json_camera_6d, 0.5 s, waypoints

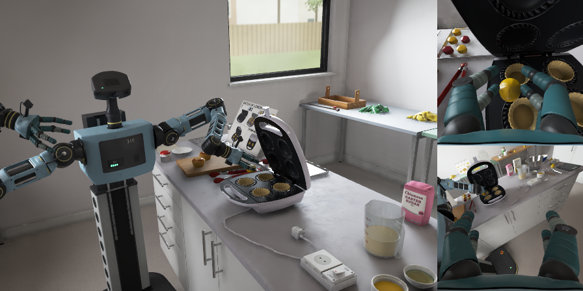R -531 -33 1160, 93 33 18, -1 50 -87, 112, tips 19 -66 131, 19 66 131, -19 66 131, -19 -66 131. L 152 80 1578, 83 37 42, 33 28 -90, 34, tips 19 25 131, 19 -25 131, -19 -26 131, -19 26 131. Base. Camera 700, -5 -95 -30
{"right": {"position": [-0.531, -0.033, 1.160], "rotation": [0.375, -0.800, -0.468, -0.011, 0.501, -0.865], "gripper": 0.112, "thumb": [0.019, -0.066, 0.131], "index": [0.019, 0.066, 0.131], "middle": [-0.019, 0.066, 0.131], "ring": [-0.019, -0.066, 0.131]}, "left": {"position": [0.152, 0.080, 1.578], "rotation": [0.452, -0.885, -0.110, 0.333, 0.282, -0.900], "gripper": 0.034, "thumb": [0.019, 0.025, 0.131], "index": [0.019, -0.025, 0.131], "middle": [-0.019, -0.026, 0.131], "ring": [-0.019, 0.026, 0.131]}, "base": [0.000, 0.000, 0.000]}

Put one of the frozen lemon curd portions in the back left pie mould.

{"right": {"position": [-0.531, -0.033, 1.160], "rotation": [0.374, -0.801, -0.468, -0.010, 0.501, -0.866], "gripper": 0.112, "thumb": [0.019, -0.066, 0.131], "index": [0.019, 0.066, 0.131], "middle": [-0.019, 0.066, 0.131], "ring": [-0.019, -0.066, 0.131]}, "left": {"position": [0.161, 0.086, 1.548], "rotation": [0.468, -0.867, -0.173, 0.189, 0.290, -0.938], "gripper": 0.034, "thumb": [0.019, 0.025, 0.131], "index": [0.019, -0.025, 0.131], "middle": [-0.019, -0.017, 0.129], "ring": [-0.019, 0.016, 0.129]}, "base": [0.000, 0.000, 0.000]}
